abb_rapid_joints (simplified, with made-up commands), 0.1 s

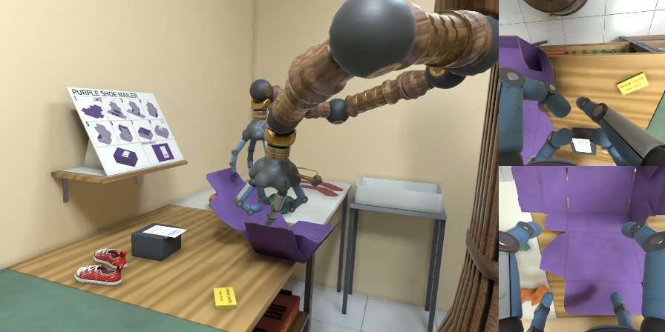R joints 31 70 -81 98 71 -101 22, 680 -76 250, -1 0 -100, 75 66 -1, 177, tips 0 -99 179, 97 0 179, 0 97 179, -97 0 179. L joints 73 86 -113 132 68 -64 15, 513 280 177, 14 -15 -98, -65 73 -21, 14, tips 0 0 179, 34 0 132, 0 -34 132, -34 0 132. Torso joints 401. Base. Camera 206 1184 471, 37 -91 -16, -92 -38 3
T_ROB_R: MoveAbsJ [31.2,69.6,-81.1,98.3,71.0,-101.4,22.2], v10, fine, tool0;
T_ROB_R: g_MoveTo 176.5;
T_ROB_R: Set_thumb [0.0,-98.6,178.9];
T_ROB_R: Set_index [97.3,-0.3,179.2];
T_ROB_R: Set_middle [-0.2,97.5,179.4];
T_ROB_R: Set_ring [-97.2,0.0,179.2];
T_ROB_L: MoveAbsJ [72.7,86.1,-113.4,131.5,67.7,-63.8,15.1], v10, fine, tool0;
T_ROB_L: g_MoveTo 14.3;
T_ROB_L: Set_thumb [0.0,-0.3,178.8];
T_ROB_L: Set_index [34.3,0.1,132.0];
T_ROB_L: Set_middle [0.2,-34.2,132.2];
T_ROB_L: Set_ring [-34.0,0.3,131.9];
Set_torso [401.2];
Set_base [0.0,0.0,0.0];

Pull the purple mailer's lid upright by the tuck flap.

T_ROB_R: MoveAbsJ [28.2,72.7,-79.1,91.0,72.4,-100.7,18.0], v300, fine, tool0;
T_ROB_R: g_MoveTo 170.1;
T_ROB_R: Set_thumb [0.0,-94.6,178.9];
T_ROB_R: Set_index [93.4,-0.3,179.2];
T_ROB_R: Set_middle [-0.2,93.5,179.4];
T_ROB_R: Set_ring [-93.3,0.0,179.2];
T_ROB_L: MoveAbsJ [72.7,86.2,-113.3,131.6,67.8,-63.8,15.1], v10, fine, tool0;
T_ROB_L: g_MoveTo 14.2;
T_ROB_L: Set_middle [0.3,-34.8,132.2];
T_ROB_L: Set_ring [-34.1,0.3,132.2];
